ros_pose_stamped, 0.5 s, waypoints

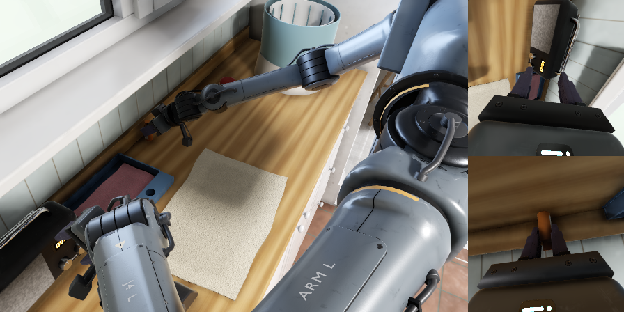R 722 -167 44, 73 -2 -68, 3 100 0, 24. L 497 348 236, 71 0 -71, 71 0 71, 52. Base. Camera 110 598 838, 28 -67 -68, -90 -43 6
right_pose: {position: {x: 0.7217, y: -0.1675, z: 0.0443}, orientation: {x: 0.012, y: 0.917, z: -0.005, w: 0.399}}
right_gripper: {position: 0.0239}
left_pose: {position: {x: 0.4971, y: 0.3477, z: 0.2362}, orientation: {x: 0.653, y: 0.654, z: 0.269, w: 0.271}}
left_gripper: {position: 0.0519}
base: {forward: 0.0000, left: 0.0000, turn_left: 0.000}

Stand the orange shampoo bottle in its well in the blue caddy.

right_pose: {position: {x: 0.6911, y: -0.1267, z: 0.1043}, orientation: {x: 0.012, y: 0.917, z: -0.005, w: 0.398}}
right_gripper: {position: 0.0195}
left_pose: {position: {x: 0.4971, y: 0.3473, z: 0.2362}, orientation: {x: 0.653, y: 0.654, z: 0.269, w: 0.271}}
base: {forward: -0.0002, left: -0.0005, turn_left: 0.000}
